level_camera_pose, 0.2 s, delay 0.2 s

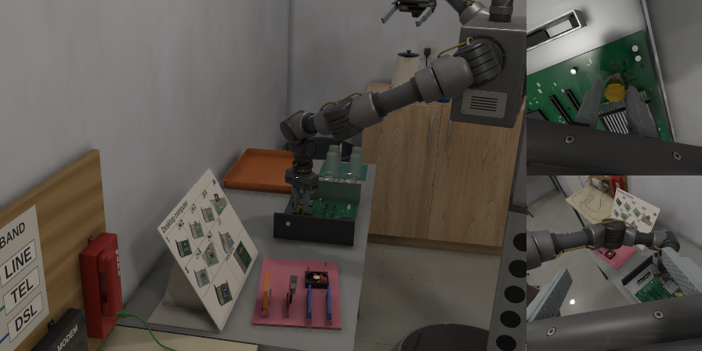R 427 226 1958, -59 50 -64, -73 1 68, 110. L 136 830 1916, 0 100 0, -70 0 72, 28. Base. Camera 893, 0 35 94, 100 -1 0
R607556739441550436427501568110 L534707729500600500430500572028 B500500500

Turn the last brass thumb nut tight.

L534708729500600500401500484028
